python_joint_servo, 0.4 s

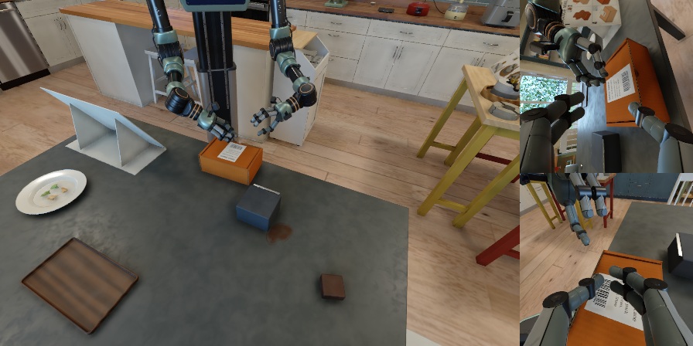R joints 0 -5 85 49 -72 6, 471 -20 909, 25 78 -58, 95 -30 0, 6, tips 0 -12 146, 12 11 147, -12 12 147. L joints 5 7 76 74 -79 -82, 474 84 931, 16 -90 -41, -29 36 -89, 60, tips 0 39 146, 12 -38 147, -12 -37 146. Torso joints 875. Base. Camera 1261 -140 1469, -69 21 -69, 26 96 3
right.servo_j([-0.002, -0.092, 1.480, 0.860, -1.257, 0.109])
right.gripper.move(0.006)
right.move_thumb(0.000, -0.012, 0.146)
right.move_index(0.012, 0.011, 0.147)
right.move_middle(-0.012, 0.012, 0.147)
left.servo_j([0.086, 0.129, 1.321, 1.295, -1.370, -1.434])
left.gripper.move(0.060)
left.move_thumb(0.000, 0.039, 0.146)
left.move_index(0.012, -0.038, 0.147)
left.move_middle(-0.012, -0.037, 0.146)
torso.move(0.875)
base.move(0.000, 0.000, 0.000)

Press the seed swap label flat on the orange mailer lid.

right.servo_j([-0.038, 0.000, 1.710, 0.915, -1.382, 0.264])
right.gripper.move(0.061)
right.move_thumb(0.000, -0.040, 0.146)
right.move_index(0.012, 0.038, 0.147)
right.move_middle(-0.012, 0.038, 0.147)
left.servo_j([0.087, 0.130, 1.319, 1.296, -1.370, -1.435])
left.move_middle(-0.012, -0.038, 0.146)
